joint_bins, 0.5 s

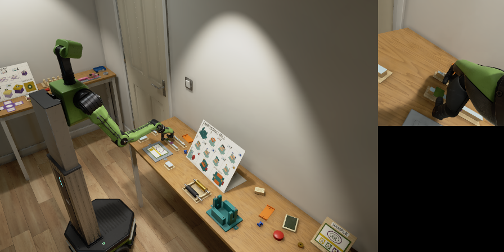R joints 19 0 71 -51 8, 605 -154 29, 4 8 -100, 99 -12 3, 22, tips 16 21 106, 17 72 107, 7 43 74, -10 40 66. Torso joints 818. Base. Camera -531 -1608 1390, 57 60 -56, 72 -69 -2

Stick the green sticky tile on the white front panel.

130 128 116 137 128 58 128 128 128 128 128 128 128 128 128 128 128 128 128 128 128 128
